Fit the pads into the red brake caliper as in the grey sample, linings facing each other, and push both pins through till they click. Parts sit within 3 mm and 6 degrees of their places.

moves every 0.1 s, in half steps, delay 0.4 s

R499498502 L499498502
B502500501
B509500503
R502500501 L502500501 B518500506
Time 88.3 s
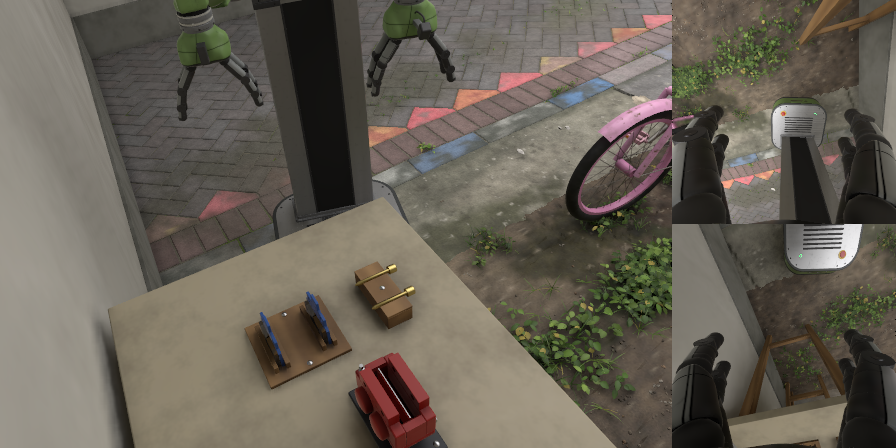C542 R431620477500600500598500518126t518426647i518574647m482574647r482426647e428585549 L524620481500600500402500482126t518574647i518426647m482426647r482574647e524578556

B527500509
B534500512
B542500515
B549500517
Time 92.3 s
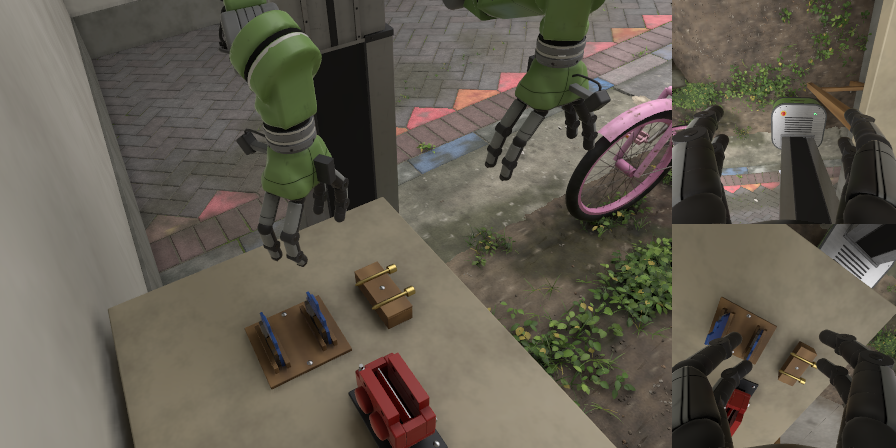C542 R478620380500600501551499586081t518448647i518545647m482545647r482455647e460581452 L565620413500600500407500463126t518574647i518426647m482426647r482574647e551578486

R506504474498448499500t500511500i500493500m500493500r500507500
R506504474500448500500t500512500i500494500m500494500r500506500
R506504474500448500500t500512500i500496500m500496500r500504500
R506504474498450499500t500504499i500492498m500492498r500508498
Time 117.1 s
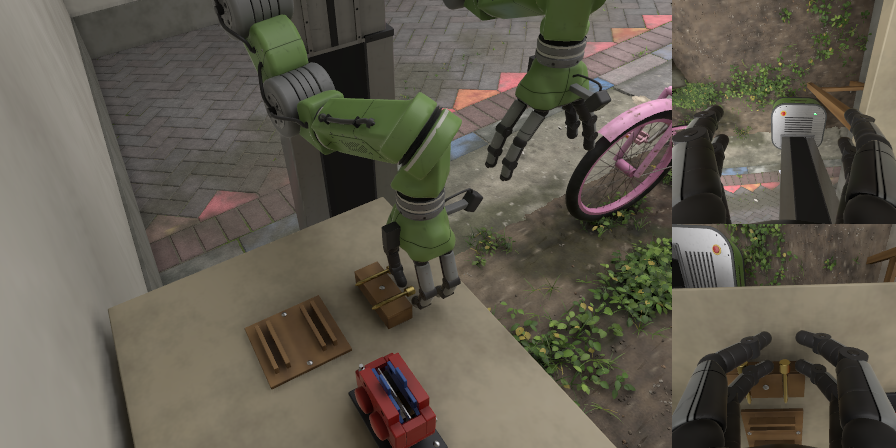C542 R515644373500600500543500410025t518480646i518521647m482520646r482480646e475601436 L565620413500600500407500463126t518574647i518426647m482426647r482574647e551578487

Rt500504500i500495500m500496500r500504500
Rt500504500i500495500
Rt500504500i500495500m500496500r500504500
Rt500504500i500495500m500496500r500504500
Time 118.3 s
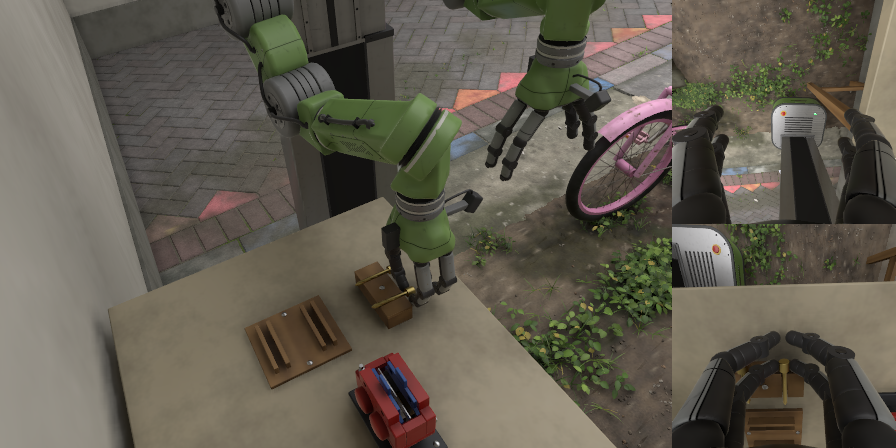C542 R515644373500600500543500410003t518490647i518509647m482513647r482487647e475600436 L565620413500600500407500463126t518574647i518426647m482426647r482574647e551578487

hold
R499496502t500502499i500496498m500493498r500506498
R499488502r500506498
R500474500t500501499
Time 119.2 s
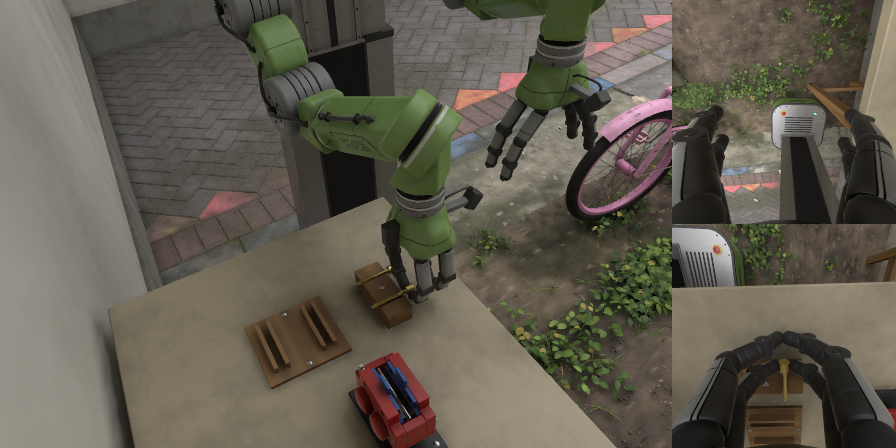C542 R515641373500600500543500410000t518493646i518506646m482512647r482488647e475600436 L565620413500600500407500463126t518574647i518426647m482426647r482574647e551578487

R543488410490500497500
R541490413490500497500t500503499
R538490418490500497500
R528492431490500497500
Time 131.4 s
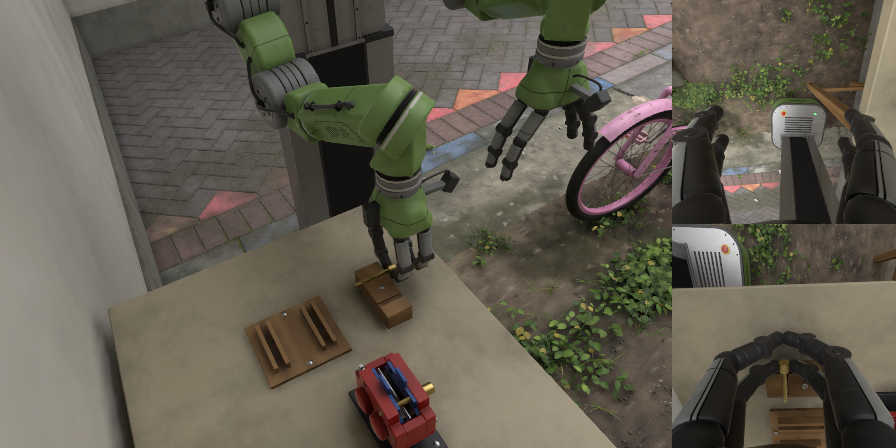C542 R509644384500600500542500409000t518493646i518506646m482512646r482487646e469603447 L565620413500600500407500463126t518574647i518426647m482426647r482574647e551578486

R515442470499500502500
R529452441e537452440
R538474418498500504500e544454426
R544486406e547454418
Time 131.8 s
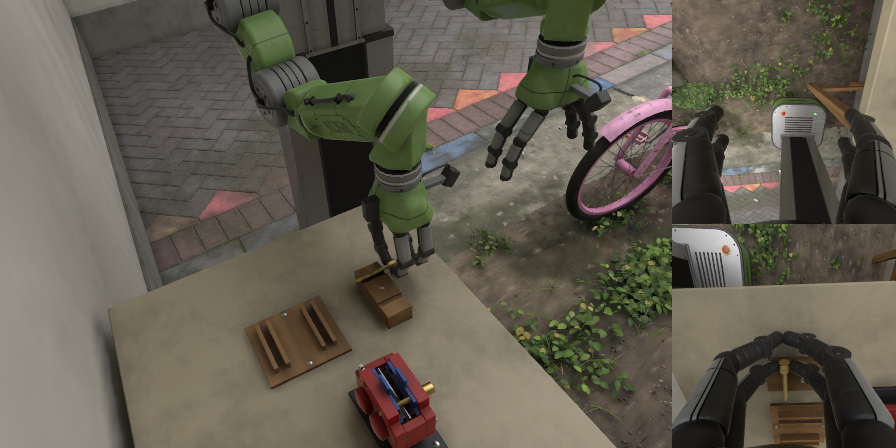C542 R509640384500600500543500409000t518493646i518506646m482512646r482488646e469602446 L565620413500600500407500463126t518574647i518426647m482426647r482574647e551578486

R544492406499498502500
R544490408
R541490413497500501500
R530492426
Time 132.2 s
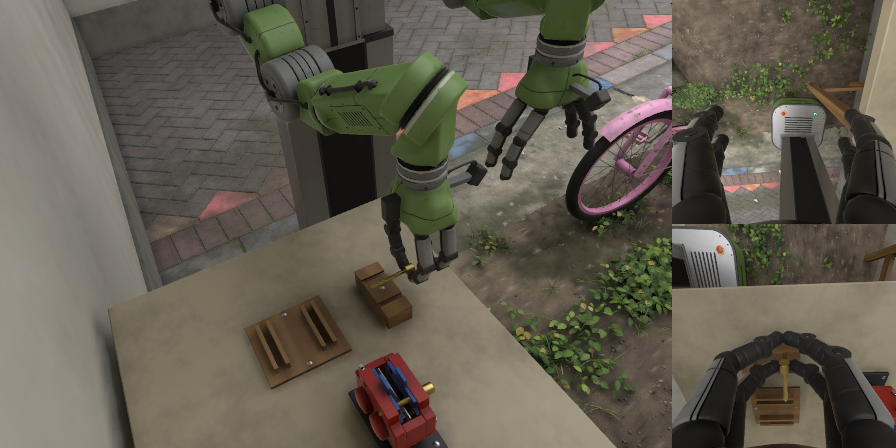C542 R516632370498600500542500409000t518493646i518506646m482512646r482488646e476593435 L565620413500600500407500463126t518574647i518426647m482426647r482574647e551577486

R519494440
R503498459
R494500477
R491500491
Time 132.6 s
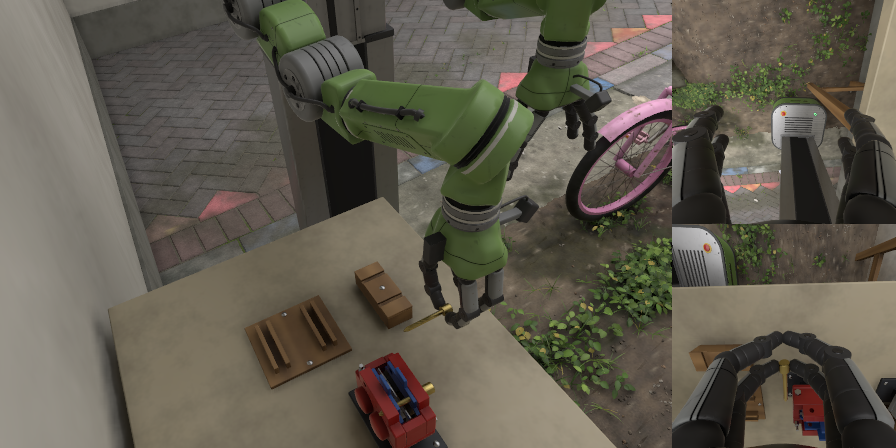C542 R525631351496600500543502410000t518493646i518506646m482512646r482488646e486583418 L565620413500600500407500463126t518574647i518426647m482426647r482574647e551578487

hold
R498498504
hold
hold
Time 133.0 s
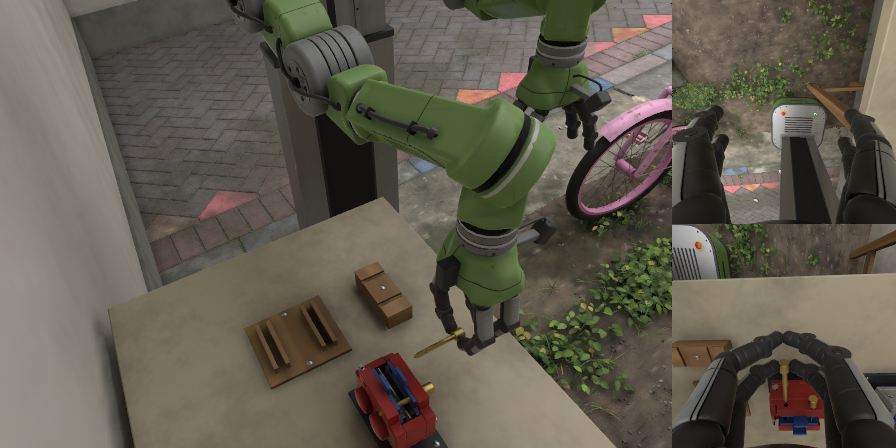C542 R526631343497600499543501410000t518493646i518506646m482512646r482488646e489577410 L565620413500600500407500463126t518574647i518426647m482426647r482574647e551578487

R497502501499500502500
R494504499498500504500
R491504500
R491504500496498503500
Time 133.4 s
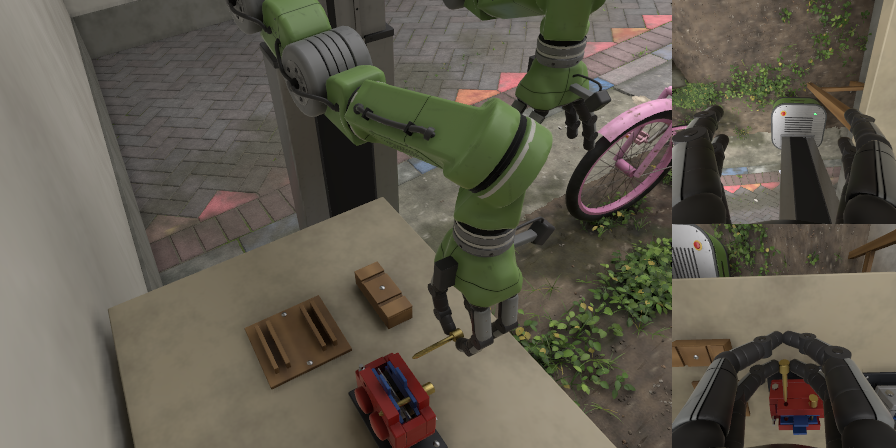C542 R525631343497600499543500410000t518493646i518506646m482512646r482488646e488577411 L565620413500600500407500463126t518574647i518426647m482426647r482574647e551578487

R489502499
R490500497
R490498497
R490498497
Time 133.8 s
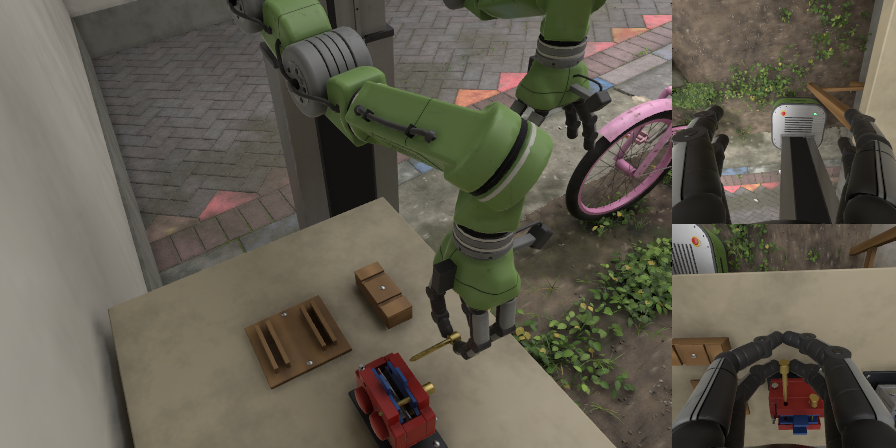C542 R524632343495600498543500410000t518493646i518506646m482512646r482488646e489577411 L565620413500600500407500463126t518574647i518426647m482426647r482574647e551578487

R490498497
R488498496
R487498498
R489496499
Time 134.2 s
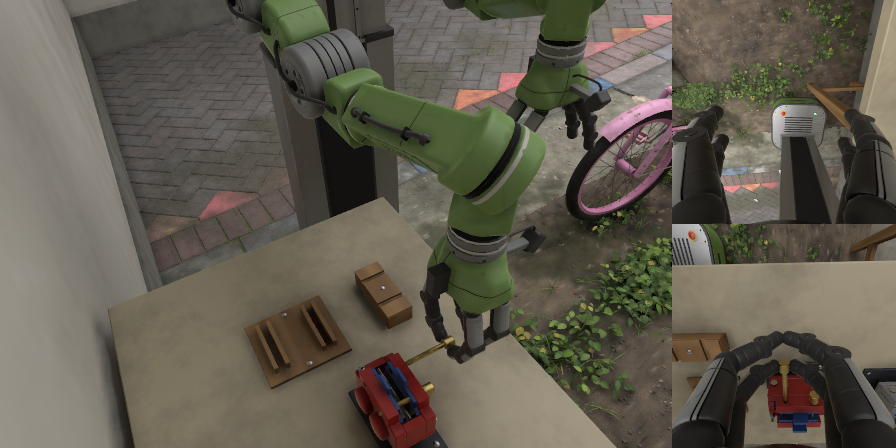C542 R523632342494600497544500410000t518493646i518506646m482512646r482488646e488578411 L565620413500600500407500463126t518574647i518426647m482426647r482574647e551578487

R489498499
R490498497
R490498497
R490498497
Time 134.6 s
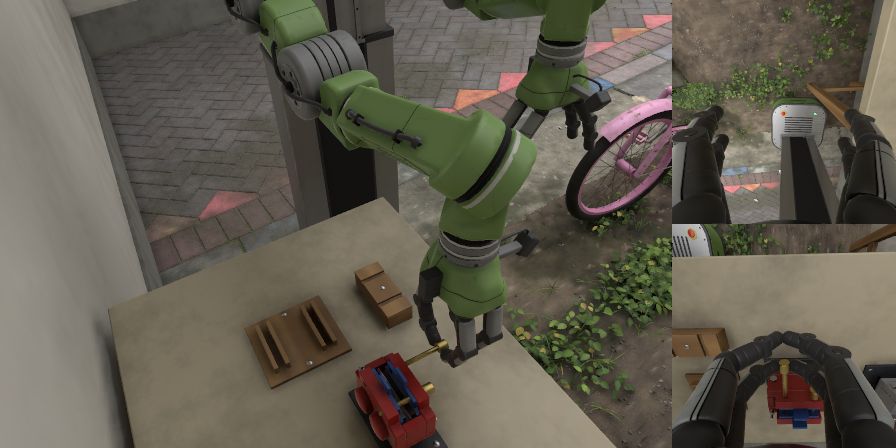C542 R520632341495600497544500410000t518493646i518506646m482512646r482488646e487578410 L565620413500600500407500463126t518574647i518426647m482426647r482574647e551578487

hold
hold
hold
Rt500501500i500498499m500496499r500504499
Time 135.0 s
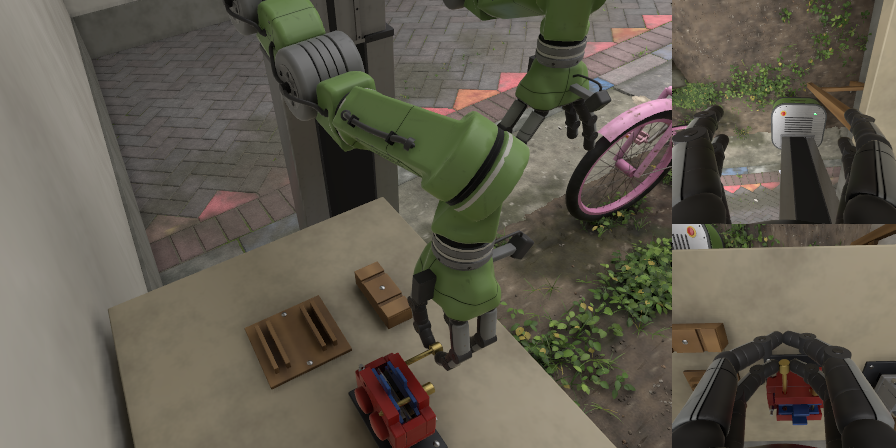C542 R519632340495600497544500410000t518493646i518506646m482512646r482488646e486578410 L565620413500600500407500463126t518574647i518426647m482426647r482574647e551578487

Rt500497500i500503500m500499499r500501499
Rt500492500i500509500m500503500r500497500
Rt500491500i500511500m500504500r500496500
Rm500504500r500496500
hold
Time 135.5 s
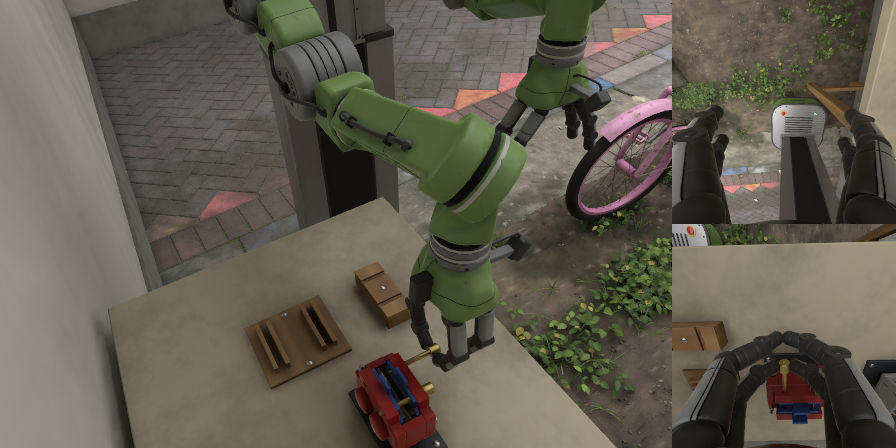C542 R518632340494600497544500410000t518492646i518506646m482513646r482487646e486578410 L565620413500600500407500463126t518574647i518426647m482426647r482574647e551578487

R502498505501500498500r500499500
R511496510503500495500
R517494511504500493500
R517494511504500493500
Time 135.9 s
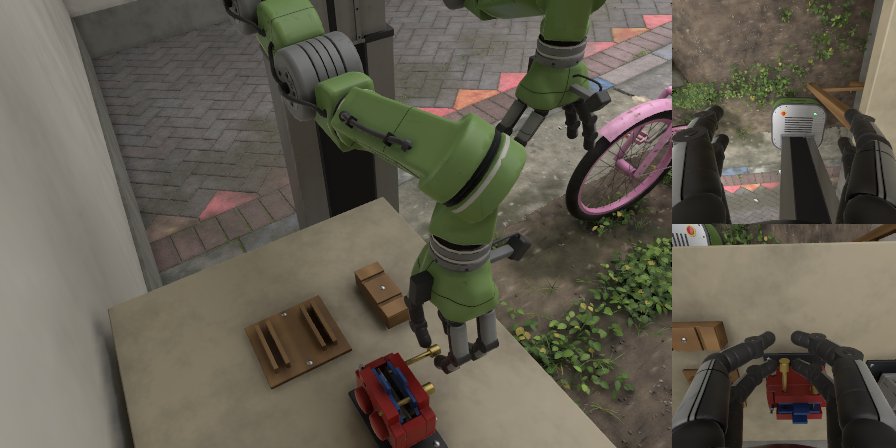C542 R518632340494600497544500410017t518483646i518516646m482516646r482483646e486578410 L565620413500600500407500463126t518574647i518426647m482426647r482574647e551578487

R512496508503500495500
hold
hold
hold
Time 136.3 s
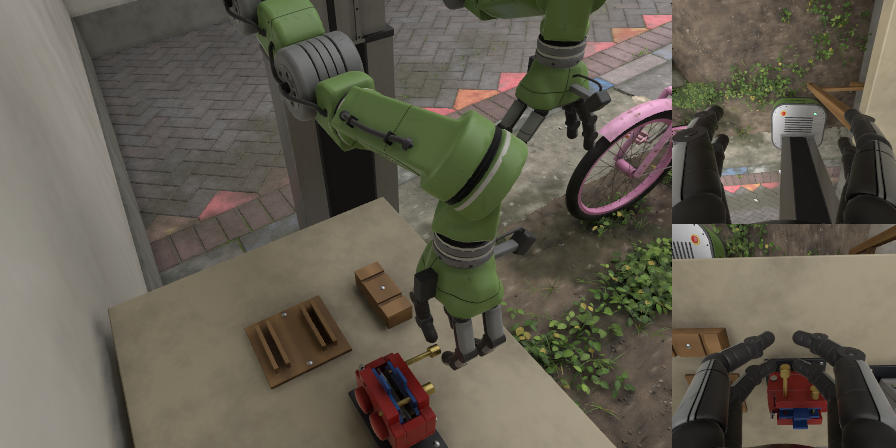C542 R521632341498600499544500410019t518483646i518517646m482517646r482483646e486578410 L565620413500600500407500463126t518574647i518426647m482426647r482574647e551578487

Rt500504500i500496500m500496500r500504500
hold
Rt500504500m500496500r500504500
Rt500504500i500496500m500496500r500505500
Rt500504500m500496500
Rt500504500i500496500m500496500r500505500
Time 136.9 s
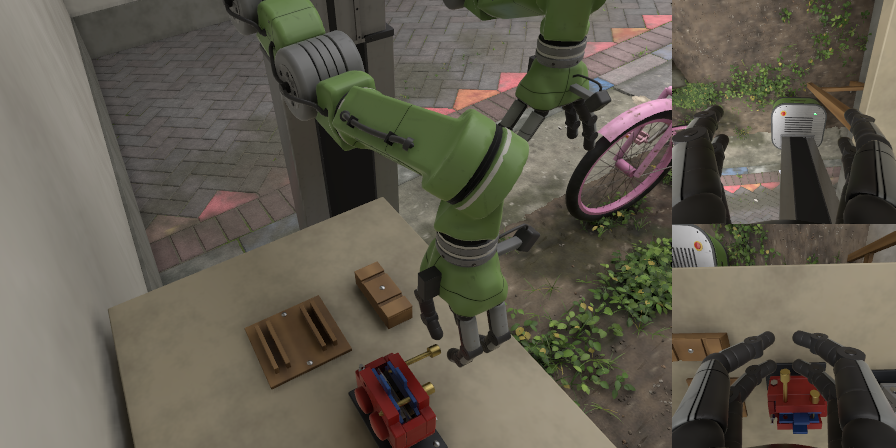C542 R522632342500600500544500410017t518484646i518517646m482517646r482484646e486578410 L565620413500600500407500463126t518574647i518426647m482426647r482574647e551578487

Rt500504500i500496500m500495500r500505500
Rt500504500i500496500m500495500r500505500
Rt500504500i500496500m500495500r500504500
Ri500496500r500503500
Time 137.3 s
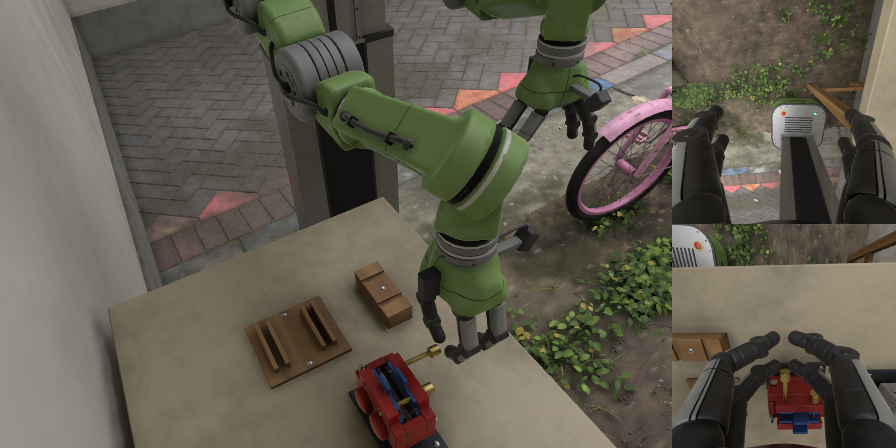C542 R522632342500600500544500410007t518489646i518512646m482512646r482489646e486578410 L565620413500600500407500463126t518574647i518426647m482426647r482574647e551578487

R496498500t500502499i500496499m500495498r500505498
R489498499t500513493i500481490m500480489r500520489
R484498496t500508496i500489495m500487494r500513494
R479498494t500503499i500496498m500494498r500506498
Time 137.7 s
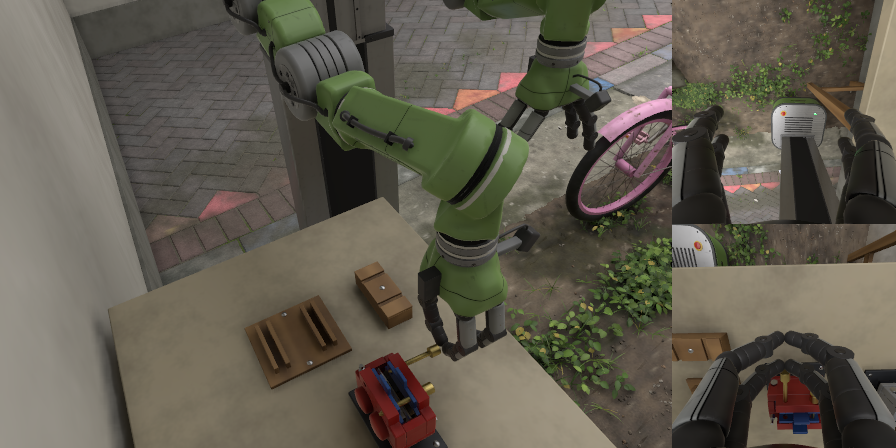C542 R522632342500600500544500410000t518494646i518508646m482507647r482493647e486578410 L565620413500600500407500463126t518574647i518426647m482426647r482574647e551578487

R476498490t500502499m500495498
R472500488
R472500488i500496498r500506497
R466500488
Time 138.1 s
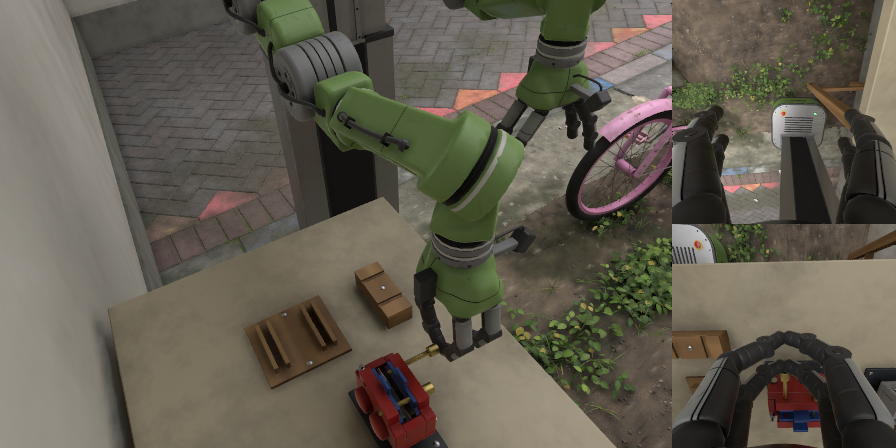C542 R521632341500600500544500410000t518495646i518506646m482506646r482495646e485578410 L565620413500600500407500463126t518574647i518426647m482426647r482574647e551578487

R461500485m500495497r500505497
R461500483
R465500485
R470500488r500505498
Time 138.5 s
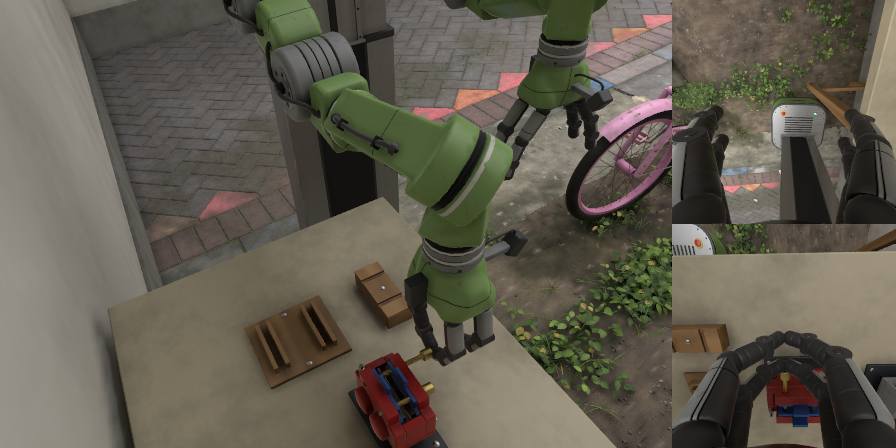C542 R518631340500600500544500410000t518494646i518507646m482506647r482494647e484578409 L566620414500600500407500463126t518574647i518426647m482426647r482574647e551578487

R478500491m500496498
Rt500502499
hold
hold
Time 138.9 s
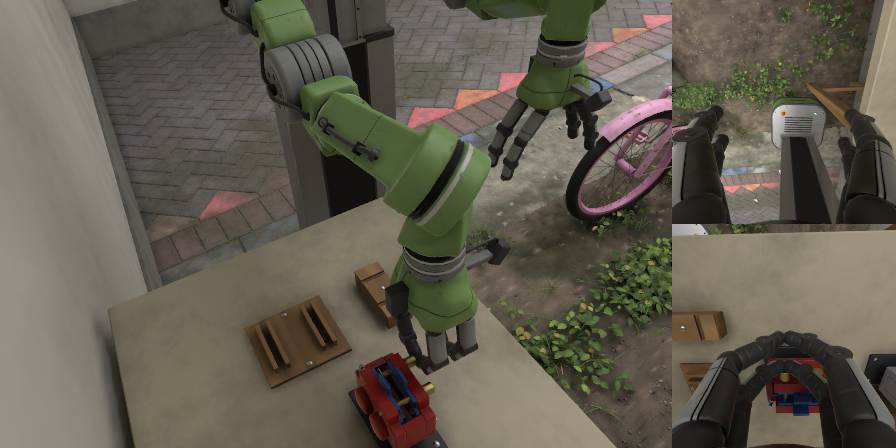C542 R513631338500600501544500410000t518494646i518507646m482506646r482494646e481578408 L565620413500600500407500463126t518574647i518426647m482426647r482574647e551578487

Ri500497499r500504498
R485500495t500500499i500499499m500499499r500502499
R496500500t500490500i500509500m500509500r500491500
R518492509t500479501i500519501m500521501r500479501
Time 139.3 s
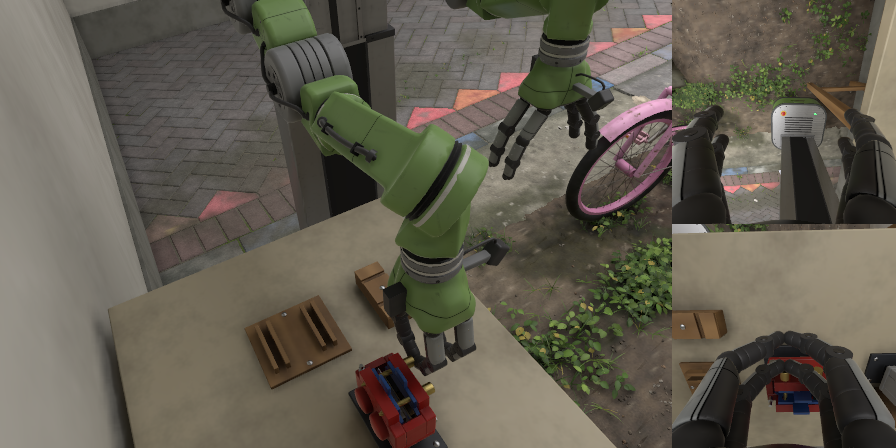C542 R513631338500600501544500410000t518494646i518507646m482507646r482494646e481578407 L566620414500600500407500463126t518574647i518426647m482426647r482574647e551578487

R546480520t500478501i500522501m500524501r500476501
R565456526t500486500i500515500
R564430523i500507500m500508500r500492500
R554416518m500502500
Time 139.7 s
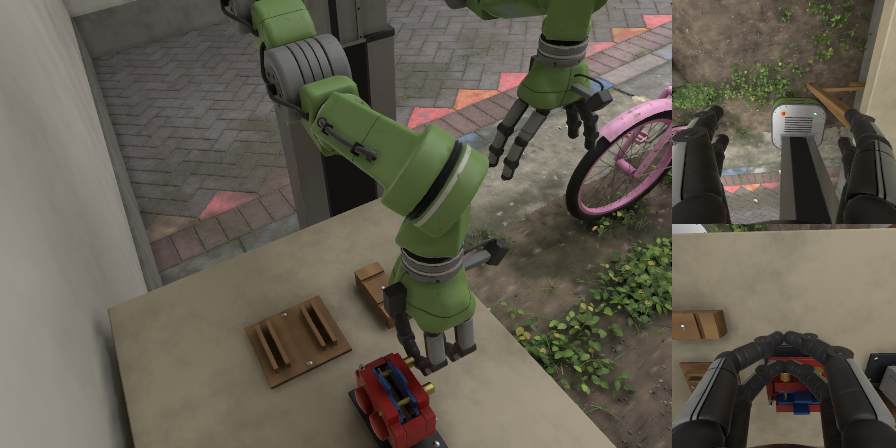C542 R513632338500600500544500410001t518492646i518509646m482508645r482493646e481578408 L566620414500600500407500463126t518574647i518426647m482426647r482574647e551578486

R538426512
R525444508m500499500r500501500
R513466504t500501500
R505480503
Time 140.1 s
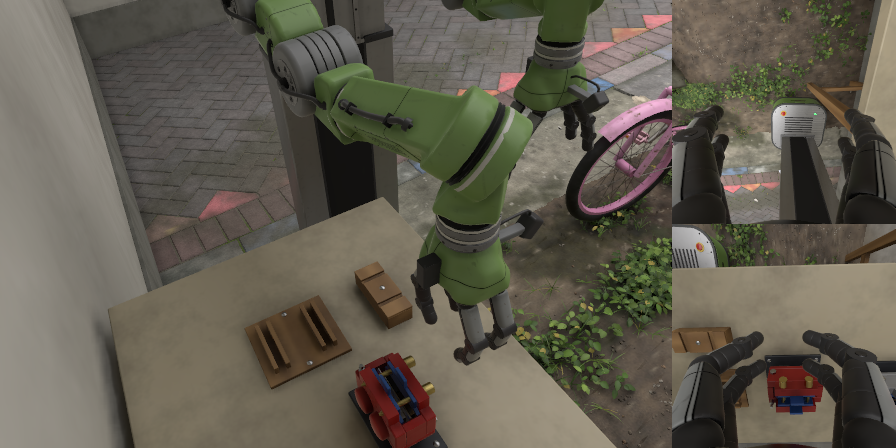C542 R523623341500600500543500410042t518470647i518529647m482530647r482470647e487574409 L565620413500600500407500463126t518574647i518426647m482426647r482574647e550578486

Rm500499500
hold
hold
hold
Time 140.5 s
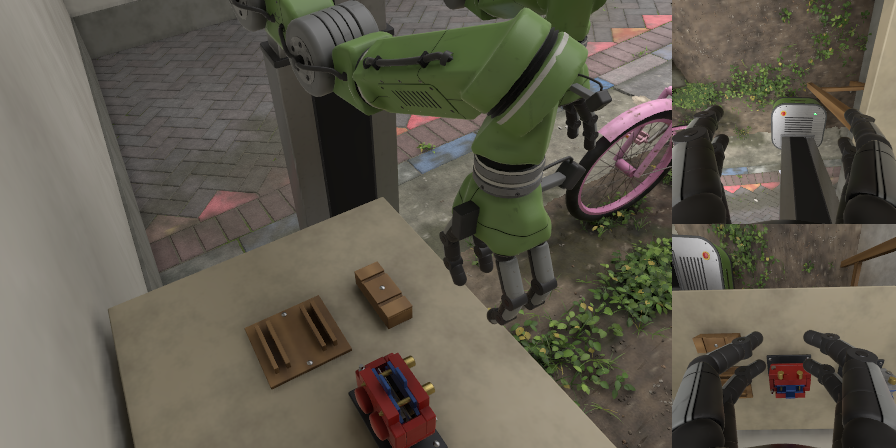C542 R530611343500600500544500410043t518470647i518529647m482530647r482470647e491568407 L565620413500600500407500463126t518574647i518426647m482426647r482574647e551578487

hold
hold
hold
hold
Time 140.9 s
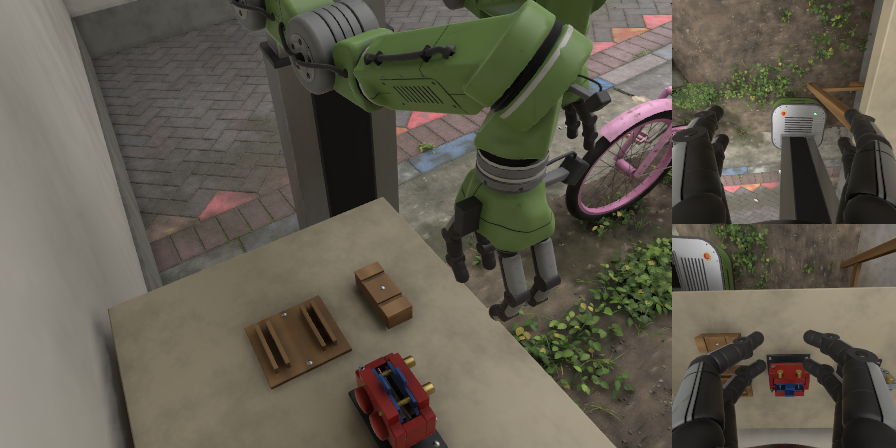C542 R531610343500600500544500410042t518471647i518529647m482529647r482471647e492567407 L565620413500600500407500463126t518574647i518426647m482426647r482574647e551578487

hold
hold
hold
hold
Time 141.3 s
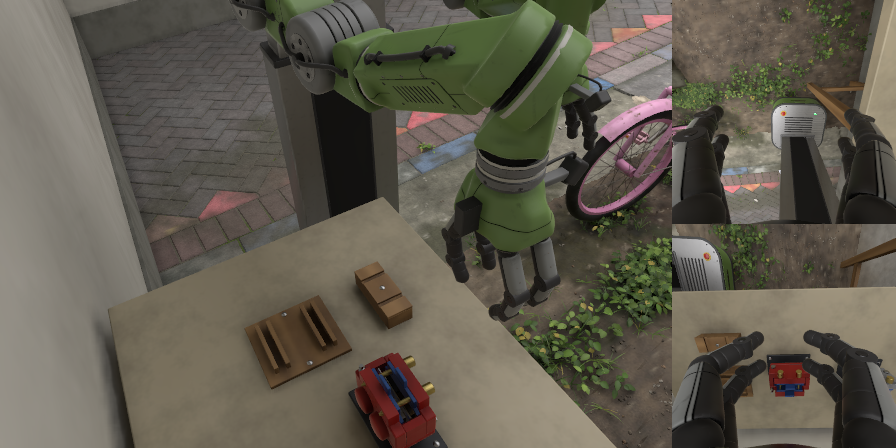C542 R531610343500600500544500410042t518471647i518529647m482529647r482471647e492567407 L565620413500600500407500463126t518574647i518426647m482426647r482574647e551578487

hold
hold
hold
hold
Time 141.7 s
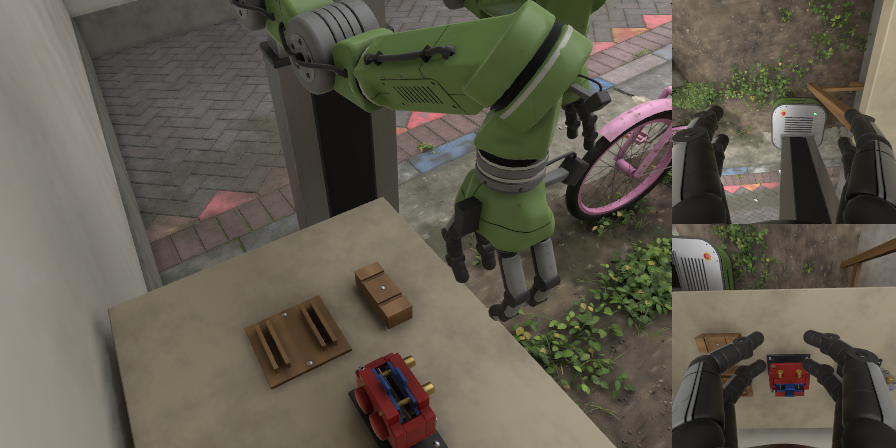C542 R531610343500600500544500410042t518471647i518529647m482529647r482471647e492567407 L565620413500600500407500463126t518574647i518426647m482426647r482574647e551578487

done
